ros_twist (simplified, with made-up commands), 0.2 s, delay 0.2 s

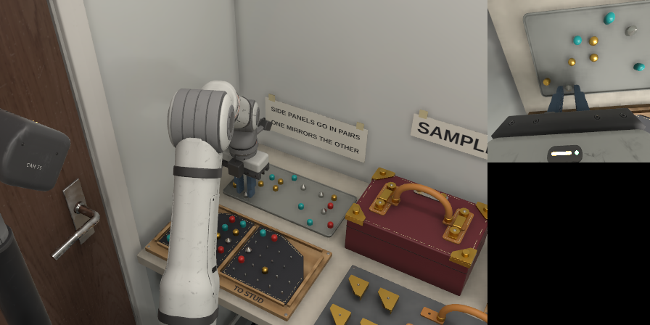R 572 192 827, 0 0 -100, -4 -100 0, 20. Camera -344 -394 1849, 64 41 -65, 50 -86 -5

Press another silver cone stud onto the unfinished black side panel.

twist: {linear: {x: -0.001, y: 0.001, z: -0.003}, angular: {x: 0.00, y: 0.00, z: 0.00}}
gripper: {position: 0.020}
